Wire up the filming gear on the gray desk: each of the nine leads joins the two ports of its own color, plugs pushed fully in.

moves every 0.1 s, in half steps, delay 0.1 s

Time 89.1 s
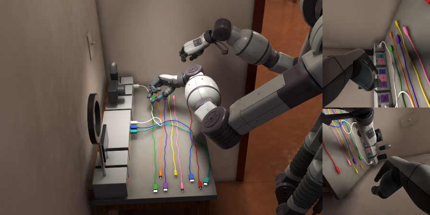C535 R524727678479580557404494473007t521539653i524577655m509554593e659733645 L480749620428561467551515416007t521462653i524423655m509446593e546706501

R460526494501506504500 L508496394501470496500e512518441
R463526492501506504500 L504496394501470496500e514514443
R462524494501508504500 L502500394501470496500e514514442
R461526492501508504500 L498498392503470497500e514510442
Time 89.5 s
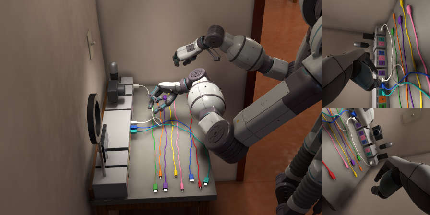C535 R515732677480579558403492477007t521539653i524577655m509554593e652736639 L482748597438565455568515428007t521462653i524423655m509446593e549709488

R461528492501506503500 L501502391503470497500t500501500i499499500e517510440
R460524494503506505500 L499500391503470497500e519508441
R461526492503506505500 L499504391503472497500e519508441
R461526492501506504500 L499508391503472497500e519508441
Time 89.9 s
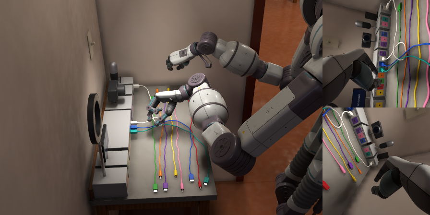C535 R508737676481578559402490482007t521539653i524577655m509554593e647737634 L482748576449567447580515442008t521462653i523422655m509446593e551710477

R460524494501508504500 L496506392503470497500e520504443
R461526492501508504500 L496506392503470497500e522502444
R461526492501506503500 L496506392503470499500e522500442
R463528492503506503500e475498494 L501512391503472499500e525500441
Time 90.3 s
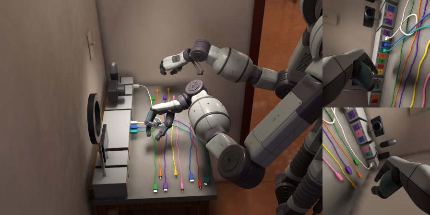C535 R499743675482577561402487487007t521539653i524577655m509554593e640738627 L482749553462570440591515460008t521462653i523422655m509446593e556711464

R462524494503506505500e480494510 L501508391504472499500e525498441
R464522495501506504500e479496502 L503510392505472497500e527496441
R468524494501506503500e474500488 L504510394505472497500i500499500e526496443
R473520494501504503500e480498491 L504512392504472499500e528494444
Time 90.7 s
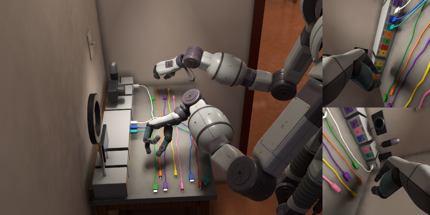C535 R491748673483576562402485492007t521539653i524577655m509554593e634738627 L483751530476573436597514480008t521462653i523422655m509446593e561711451

R477514495501504503500e486496504 L504510394504474499500e528492446
R480510498501504503500e488494511 L504508413502478501500e524492457
R484514497e491496510 L502506440500484500500
R490508499499500502500e496498507 L501504471500492500500
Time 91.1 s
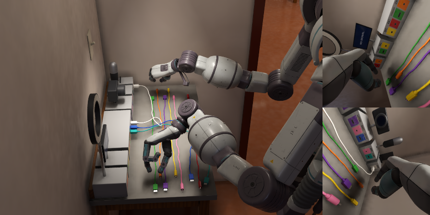C535 R485752672484575564402483495007t521539653i524577655m509554593e630737627 L485754506489576435599514500008t521462653i523421655m509446593e568709438

R496502501e499498504
L500500500
hold
hold
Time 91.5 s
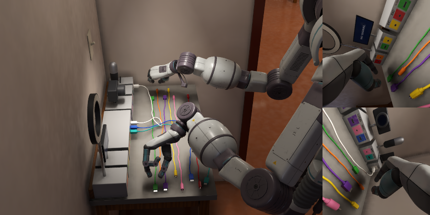C535 R484752672483575564402482495007t521539653i524577655m509554593e630736628 L485753504490576435599515502008t521462653i523421655m509446593e568709437

hold
R500498500
R500498500
hold
hold
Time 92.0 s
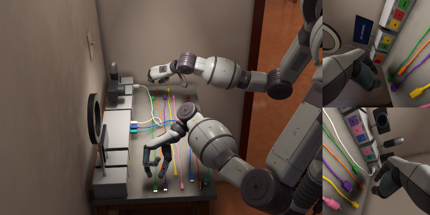C535 R484752672483575563402483495007t521539653i524577655m509554593e630736628 L485754504490576435599515502008t521462653i523421655m509446593e568709437

L499514502490498499500
L499528504480496498500i500501500
L496540505471496499500t501497499i500503499m500500499
L494544506466494500500t501500500i500500501m500499500
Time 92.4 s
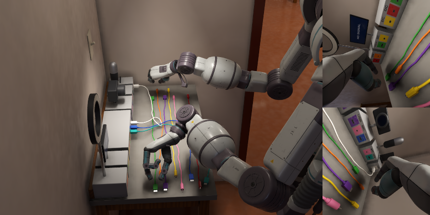C535 R484752672484575563402483495007t521539653i524577655m509554593e630736628 L485757504492569428599514503008t521462653i523422655m509446593e567710441

L496546505469496499500i500499500m500500501
L497542503475498499500t500501501m500500501
R500498500 L496530501487500500500
L497522501496504499500
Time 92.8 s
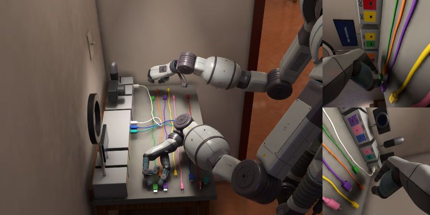C535 R484752672484575563402483495007t521539653i524577655m509554593e630736628 L484766504495552415599514502008t521462653i524422654m509446593e564714453

L498518499500506500500
L501518498e499498496
L501512498t502502500
L499508497t505503501
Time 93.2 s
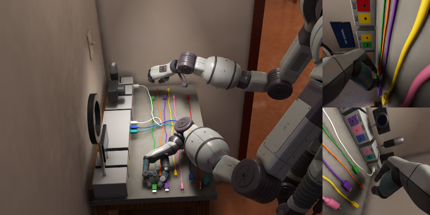C535 R484752672483575563402482495007t521539653i524577655m509554593e630736628 L483769505493552415599514500006t517460653i524422654m509446593e564714453

Lt506503501
Lt505498501i500501501
Lt505496501i500503501
Li501504500
Lt505494500i501507500
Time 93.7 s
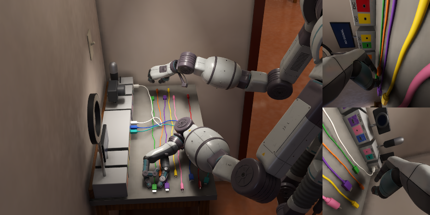C535 R484752672483576563402483495007t521539653i524577655m509554593e630736628 L484769505493552415599514500005t517460653i523422655m509446593e564714453

Lt505493500
Lt505497499i501504499
Lt505492498i501508497m500500498
Lt505487496i502513495m500501496
